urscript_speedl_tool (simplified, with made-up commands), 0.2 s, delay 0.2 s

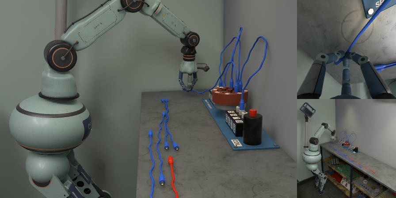R 179 389 1652, -4 99 11, -83 3 -56, 0, tips 0 -14 146, 2 2 146, -7 3 142. Base. Camera 432, -1 25 97, 100 5 0

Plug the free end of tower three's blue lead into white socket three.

speedl(in_tool([0.098, 0.011, -0.132, 0.58, 0.33, -0.77]), a=5)
rq_move(246)
set_thumb([0.000, 0.000, 0.000])
set_index([0.000, 0.000, 0.000])
set_middle([0.000, 0.000, 0.000])
set_base([0.000, 0.000, 0.00])
